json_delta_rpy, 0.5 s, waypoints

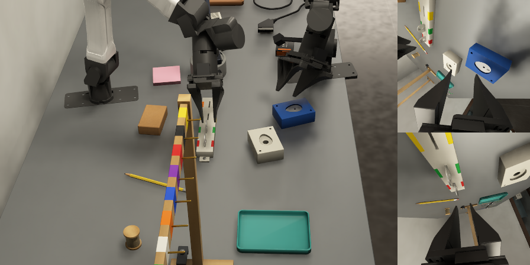R 312 -36 85, 70 -9 -71, 17 98 5, 26. L 238 168 87, 48 -42 -77, -9 85 -52, 49. Camera 1536 -148 1046, -77 5 -63, 11 99 -5

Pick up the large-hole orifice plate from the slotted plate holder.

{"right": {"position": {"x": 0.2, "y": 0.7, "z": 0.0}, "rotation": {"roll": 0.2, "pitch": -0.1, "yaw": 0.1}}, "left": {"position": {"x": 5.2, "y": 0.8, "z": 2.9}, "rotation": {"roll": 6.8, "pitch": -10.6, "yaw": -12.5}}}
